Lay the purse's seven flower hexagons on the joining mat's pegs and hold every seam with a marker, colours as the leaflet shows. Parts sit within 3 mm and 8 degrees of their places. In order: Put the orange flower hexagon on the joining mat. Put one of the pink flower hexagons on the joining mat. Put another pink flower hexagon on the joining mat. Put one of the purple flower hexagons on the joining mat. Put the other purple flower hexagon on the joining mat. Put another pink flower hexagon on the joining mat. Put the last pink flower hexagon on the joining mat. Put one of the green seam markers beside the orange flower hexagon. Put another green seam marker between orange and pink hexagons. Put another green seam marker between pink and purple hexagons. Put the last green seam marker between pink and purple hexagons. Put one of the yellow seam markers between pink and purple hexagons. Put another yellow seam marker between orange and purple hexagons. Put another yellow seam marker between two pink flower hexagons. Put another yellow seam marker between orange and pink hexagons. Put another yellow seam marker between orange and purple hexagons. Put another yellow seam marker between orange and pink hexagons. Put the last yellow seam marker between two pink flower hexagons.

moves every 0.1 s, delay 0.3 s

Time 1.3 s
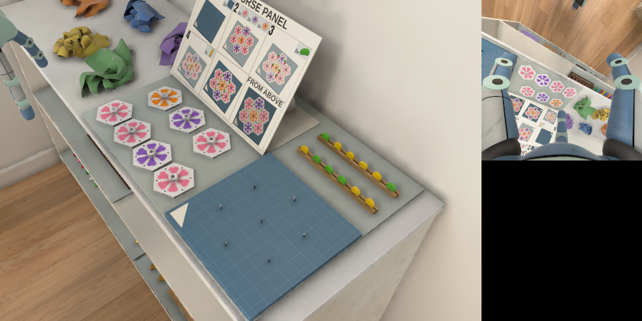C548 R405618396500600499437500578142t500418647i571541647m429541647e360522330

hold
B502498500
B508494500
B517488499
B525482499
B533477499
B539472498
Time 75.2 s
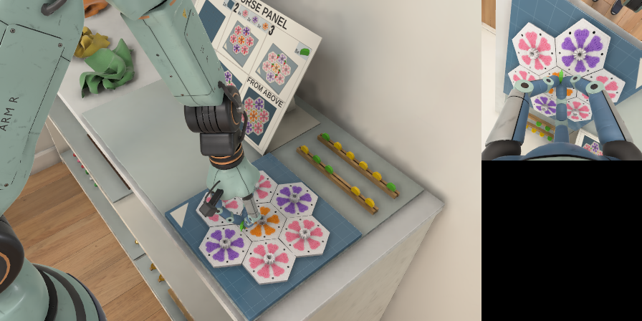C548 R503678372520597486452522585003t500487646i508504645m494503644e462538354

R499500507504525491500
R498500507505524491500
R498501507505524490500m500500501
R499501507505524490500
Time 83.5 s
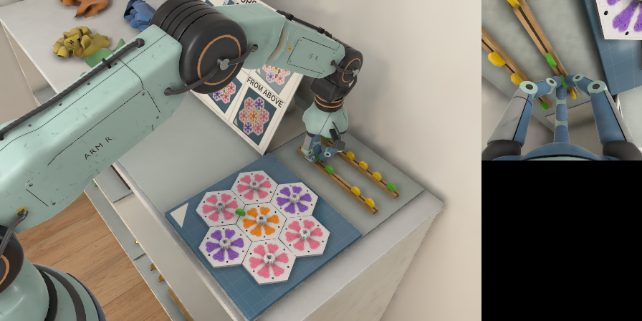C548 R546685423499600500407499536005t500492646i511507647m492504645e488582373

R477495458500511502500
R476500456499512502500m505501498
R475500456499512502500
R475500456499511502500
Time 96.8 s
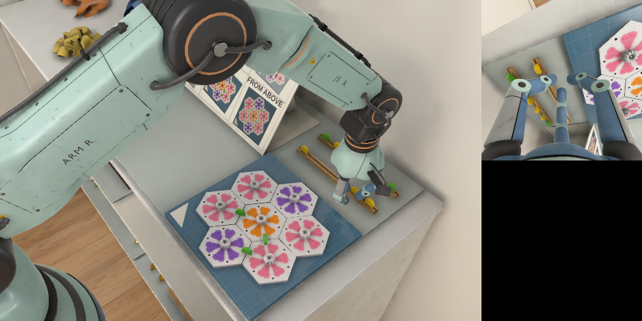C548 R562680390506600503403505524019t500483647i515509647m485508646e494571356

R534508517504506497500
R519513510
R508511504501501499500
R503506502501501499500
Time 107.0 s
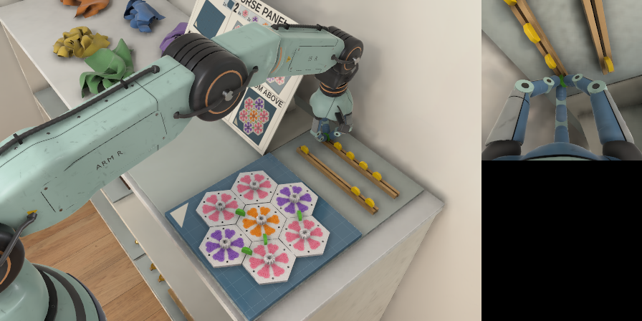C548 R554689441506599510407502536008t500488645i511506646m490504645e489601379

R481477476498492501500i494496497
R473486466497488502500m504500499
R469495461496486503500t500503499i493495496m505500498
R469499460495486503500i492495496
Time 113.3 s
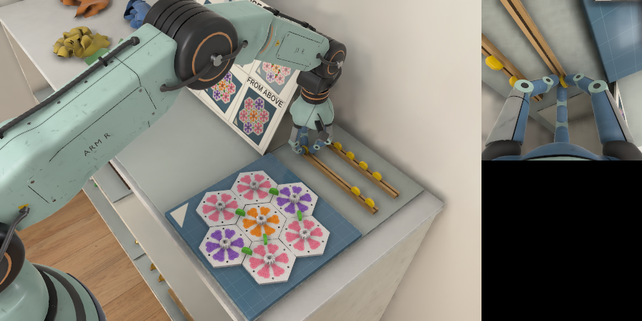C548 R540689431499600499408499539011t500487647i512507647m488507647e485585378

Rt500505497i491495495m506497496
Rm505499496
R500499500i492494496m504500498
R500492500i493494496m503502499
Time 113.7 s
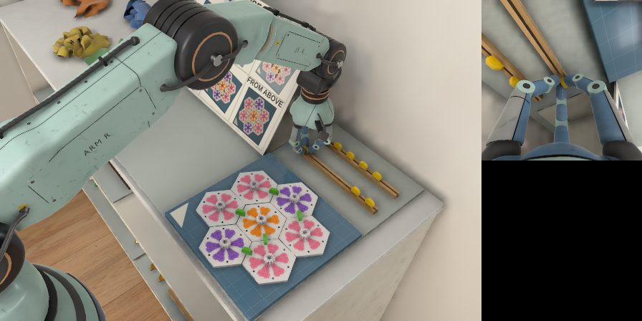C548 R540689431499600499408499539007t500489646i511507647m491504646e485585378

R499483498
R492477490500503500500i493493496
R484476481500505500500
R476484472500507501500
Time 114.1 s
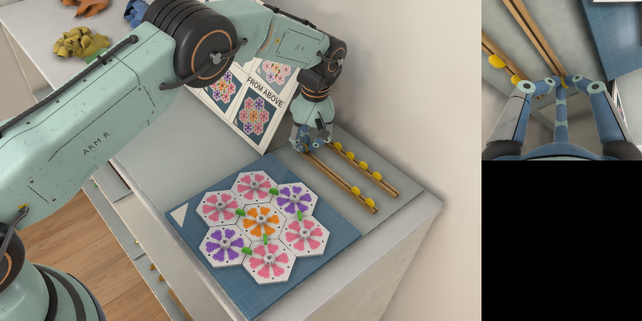C548 R540685430499600499408499539006t500490646i510507647m491504645e485583377

R470495466500508502500
R469500464500509502500
R469500463499509502500i493492495m504503499
R468500462499509502500
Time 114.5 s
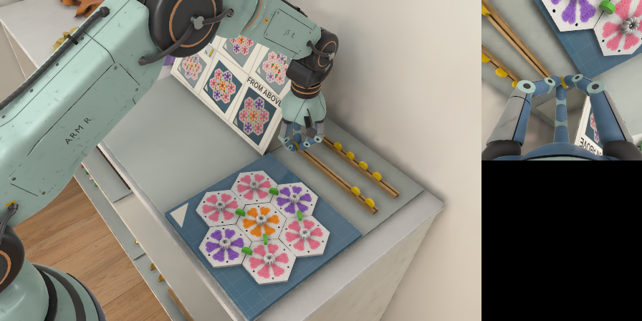C548 R530679419498600500412498548006t500490646i510507647m491504645e480565371

R468500462499510502500
R468500462499510502500
R468500462499509503500
R469500463498509503500
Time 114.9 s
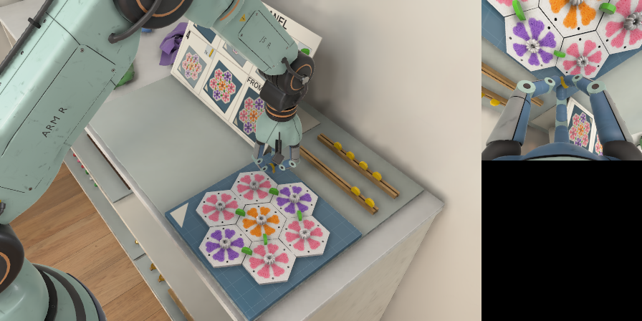C548 R516679402496600500420497560006t500489646i511506647m491504645e474552363

R469500463498509502500
R470504465499508502500i493492495m503503500
R473508469499507502500
R483513479499505501500
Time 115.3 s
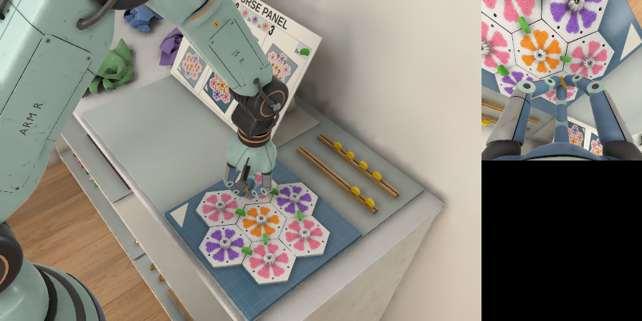C548 R502679386493600500430496571006t500489646i511506647m491505645e469543356

R493515491
R497511497499501501500
hold
hold
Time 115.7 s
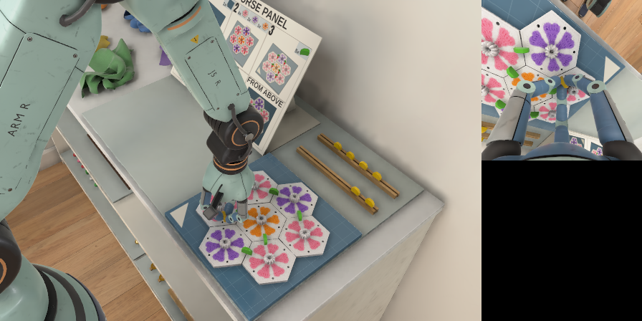C548 R494684376492600500435495576006t500489646i511506647m492505645e469542354

hold
R500500500501504500500
R500501498501507500500m502502500
R500503498500505500500
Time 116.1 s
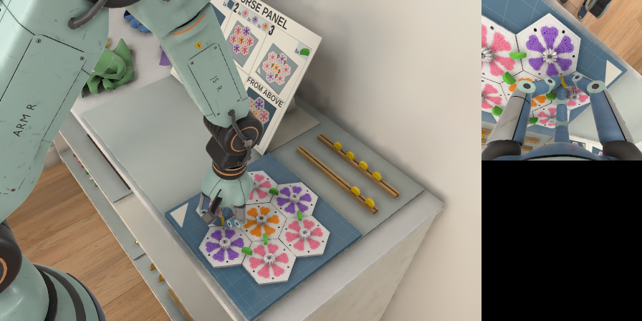C548 R493685376491600499436495577006t500489646i511506647m492505645e470543354

R500504500500502500500
R501505500500501500500
R500504500500502500500
R500502500
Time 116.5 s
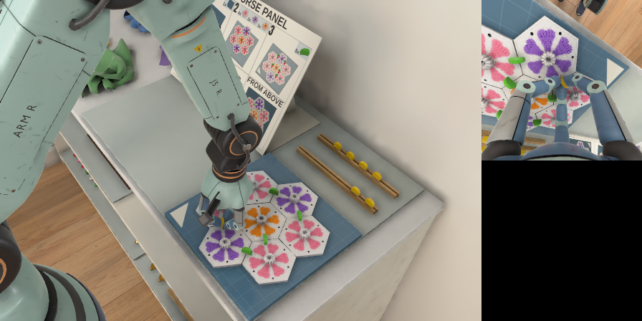C548 R493686376491600500441495581006t500489646i511506647m492505646e470543354

R500501500
hold
hold
Rt500503498i494494496m501502499
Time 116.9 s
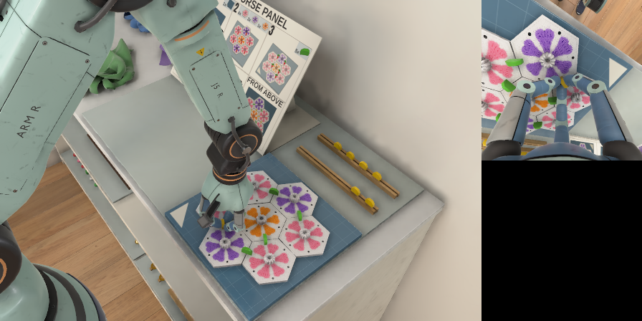C548 R493687376491600500443495582006t500489646i511506647m492505646e471544355

Rt500501500i498498499m500501500
Rt500499500i501500500m499501500
Rt500497500i503501500m497502500
Rt500495500i504502500m496503501
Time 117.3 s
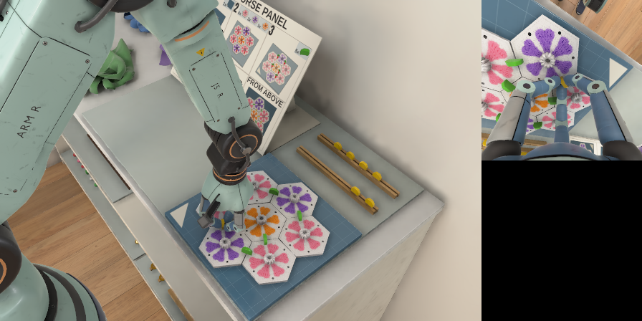C548 R493687376491600500442495582007t500489646i511507647m491505645e471544355

Rm496502500
Rt500497500
hold
R500499500
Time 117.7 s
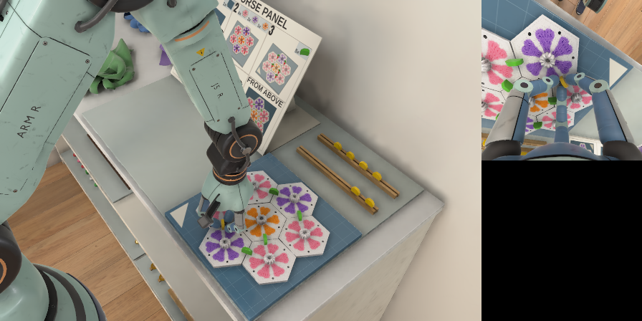C548 R493687376491600500442495582015t500485646i515508647m488507646e471544355

R500491500
R502484501m499501501
R515483505501497500500t500499501
R530485510501493499500i500500499m499501501
R540492513500490499500
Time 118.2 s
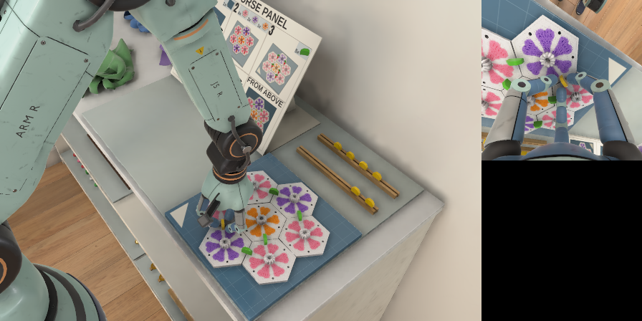C548 R494684376491600501442495582017t500484646i516509647m486507645e469542353

R545498515500489499500
R547500516501490498500m499501500
R547500516501489498500
R547500516500489498500
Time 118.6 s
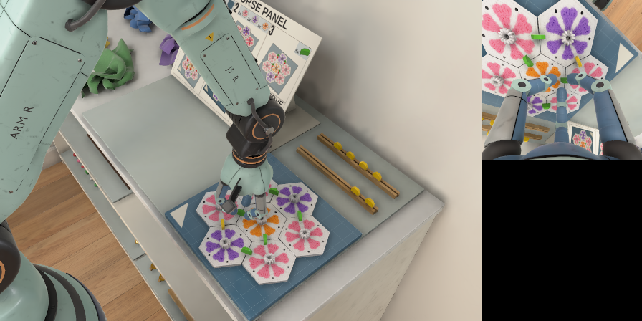C548 R507679380492600500434494575019t500483647i516509646m485508646e473545353

R547500516500489497500
R546500515501490497500
R546500515501490498500
R547500516500489498500
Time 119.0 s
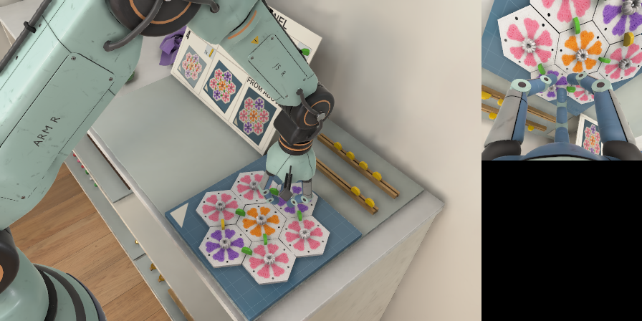C548 R529679387494600500422496562020t500483647i516509646m485509646e482555356

R545501516500489498500
R544503515501490498500
R541506514501491497500
R529511510500494498500
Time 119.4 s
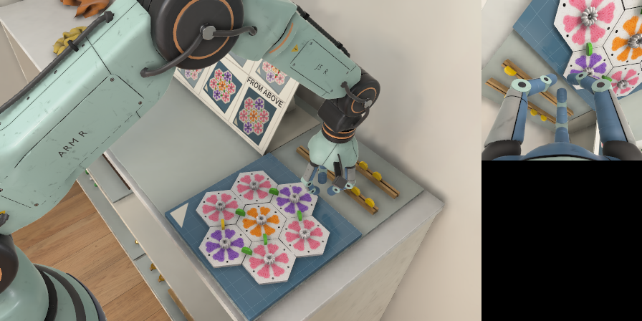C548 R549679394496600499413497549020t500483647i516509646m485509646e491568359

R515514505500497499500
R505509502
hold
R500500500501500499500
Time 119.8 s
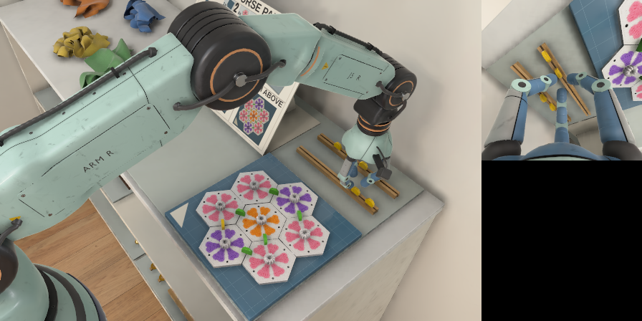C548 R564683399498600499408498539020t500483647i516509646m485509646e497583361

hold
hold
R500505500500498500500
R500511499500497500500
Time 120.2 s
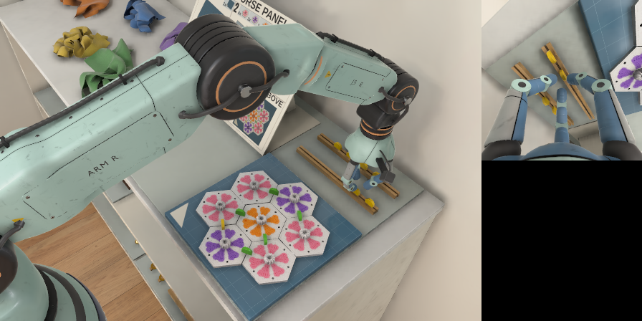C548 R565685399499600500408499538020t500483647i516509646m485509646e497583361

R500512499
R500509500
R499505500
hold
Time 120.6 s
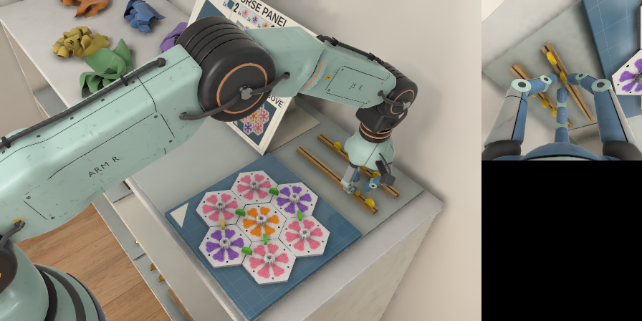C548 R565687399499600500407499536020t500483647i516509646m485509646e498585361

hold
hold
Rt500505500i496498500m504498500
hold
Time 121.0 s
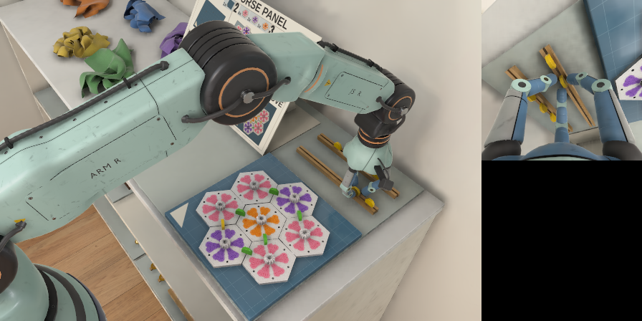C548 R564689399499600500407499536020t500483647i516509646m485509646e498586361

Rt500505500i496498500m504498500
Rt500505500i496498500m504498500
Rt500505500i496498500m504498500
Rt500501499i499499499m501499499
Rt500503497i494496496m505497497
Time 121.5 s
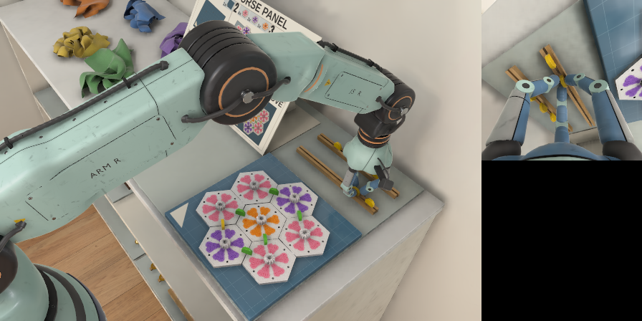C548 R564689399499600500407499536011t500488647i512507647m488507647e498586361

Rt500505497i492495495m507497496
R500499500t500504498i493496497m505499498
R500491500t500503499i495496497m502501499
R498482499500501500500t500502499m501502500
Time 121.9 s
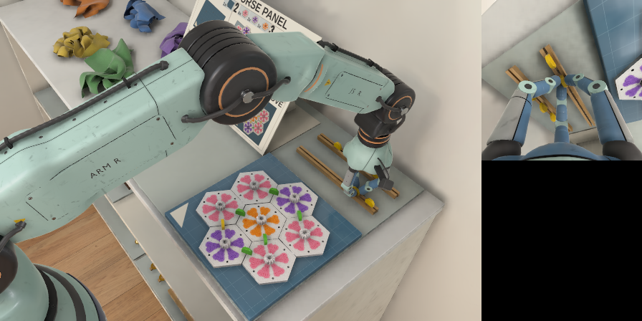C548 R564689399499600500407499536007t500490646i511507646m490505646e498586361

R488477494500509500500
R476477489500518500500i495495497m502502500
R467485484500524501500
R462495482501527502500t500503498i494494496m504502499
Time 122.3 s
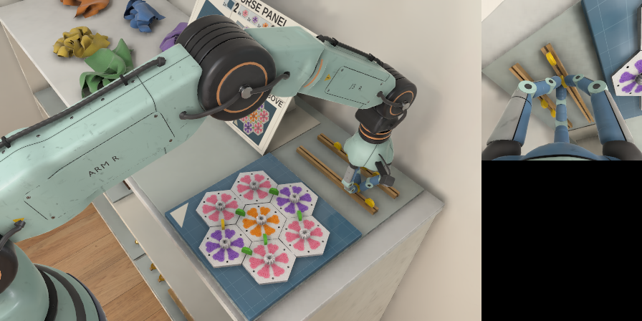C548 R564684399499600500407499538006t500491646i511507646m491504645e496579360

R461499481501529502500i493494496
R459499480500530502500t500504499
R460500481500530502500
R459500481501530503500
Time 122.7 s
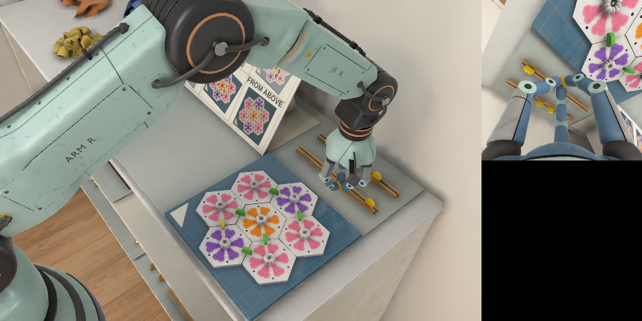C548 R549679392499600502428498569006t500491646i511507646m492504645e488561356

R460500481501529503500t500503498i493493496
R460500481500529503500
R459500481500530503500
R461500481500530503500
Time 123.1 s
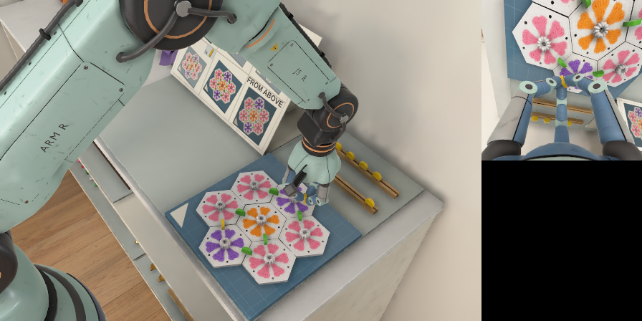C548 R528679382497600504471495596005t500491646i511507647m492505645e480550352

R461503481500529503500
R464507483500526503500
R476513489499518502500
R489516495499508502500
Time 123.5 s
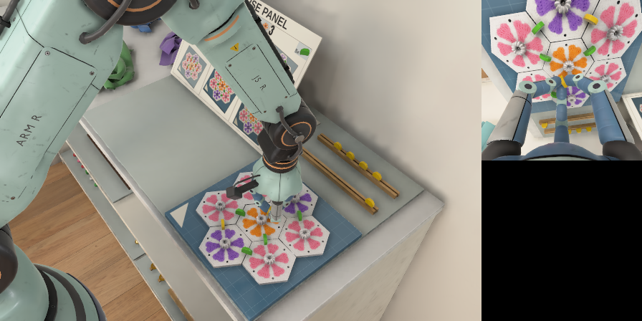C548 R513679375496600506512495599005t500491646i512507647m492505645e473542348

R496512498500503501500i494494496m502503500
Rt500502499i495495497m501502500
hold
Ri495497498m502499499
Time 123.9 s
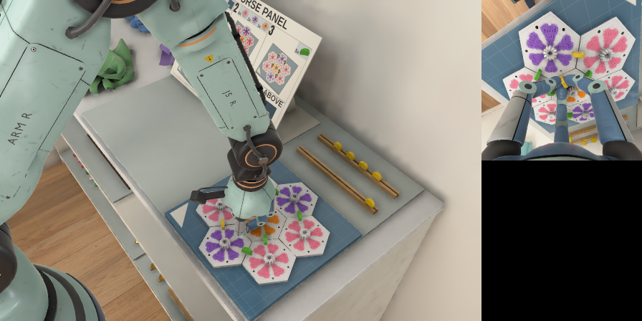C548 R504684371495600506534496594005t500491646i512507647m492505645e473543349

hold
R500500500501501501500
R499501499501502501500
R499503499501502501500
